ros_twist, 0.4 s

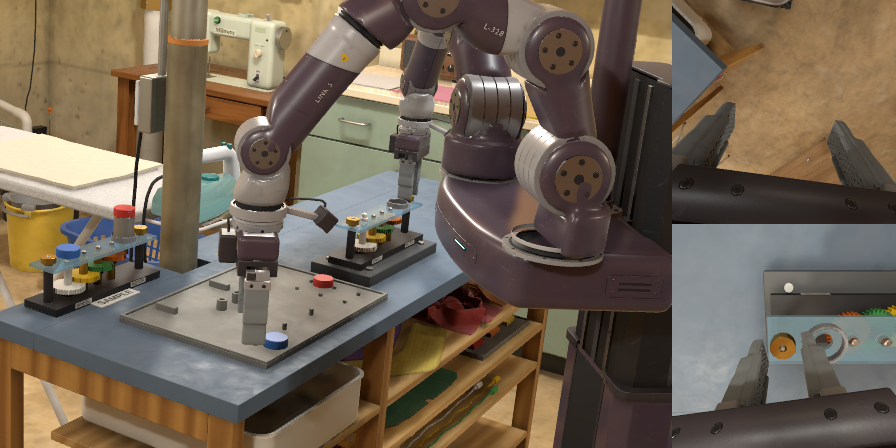R 70 -669 125, 0 1 -100, 46 89 1, 35. L 444 193 180, 0 0 -100, 0 100 0, 94. Base. Camera 551 1513 712, -15 -95 -29, -99 13 8

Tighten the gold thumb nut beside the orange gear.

right_twist: {linear: {x: -0.001, y: 0.000, z: 0.000}, angular: {x: 0.01, y: -0.02, z: 2.02}}
right_gripper: {position: 0.035}
left_twist: {linear: {x: 0.000, y: 0.000, z: 0.000}, angular: {x: 0.00, y: 0.00, z: 0.00}}
left_gripper: {position: 0.094}
cmd_vel: {linear: {x: 0.000, y: 0.000}, angular: {z: 0.000}}
